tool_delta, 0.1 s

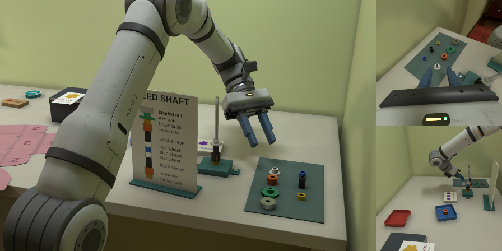R 169 414 914, 30 64 -70, -92 0 -39, 36. Camera 483, 0 38 92, 100 0 0

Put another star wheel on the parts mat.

R483535469511500491500
